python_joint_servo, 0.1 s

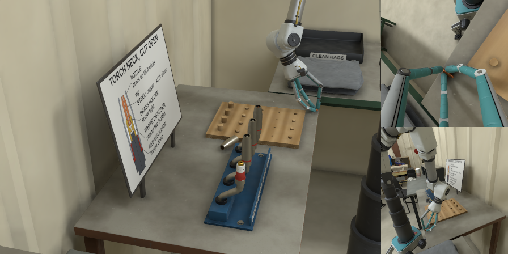R joints 37 99 -107 120 87 -47 41, -1 -487 15, -44 25 -86, 75 -42 -51, 7, tips 0 -11 198, 9 4 199, -9 4 198. Torso joints 501. Base. Camera 831 1052 869, -20 -86 -48, -97 24 -2
arm.servo_j([0.651, 1.735, -1.867, 2.088, 1.521, -0.813, 0.719])
arm.gripper.move(0.007)
arm.move_thumb(0.000, -0.011, 0.198)
arm.move_index(0.009, 0.004, 0.199)
arm.move_middle(-0.009, 0.004, 0.198)
torso.move(0.501)
base.move(0.000, 0.000, 0.000)

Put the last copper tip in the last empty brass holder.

arm.servo_j([0.654, 1.737, -1.857, 2.048, 1.564, -0.823, 0.662])
arm.gripper.move(0.004)
arm.move_index(0.006, 0.004, 0.198)
arm.move_middle(-0.007, 0.004, 0.198)
